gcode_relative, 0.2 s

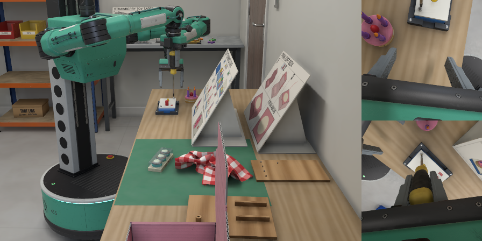R 545 36 190, 0 -1 -100, 100 -2 0, 29. L 473 107 68, 28 -41 -87, -82 -58 1, 86. Base. Camera 1679 -1422 582, -57 75 -34, 80 60 -1

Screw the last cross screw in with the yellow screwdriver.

T1 G91 G1 X-0.7 Y0.3 Z0.0 A-0.1 B0.2 C22.7 S0.9
